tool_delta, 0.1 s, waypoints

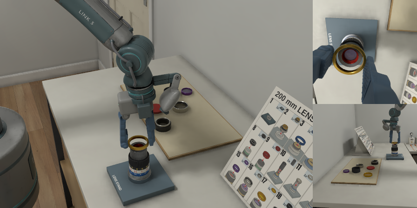R -24 609 795, 10 99 2, 98 -10 15, 55. Base. Camera 757, 0 53 85, 100 0 0

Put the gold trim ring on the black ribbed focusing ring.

R499499506499501500487 B500500500
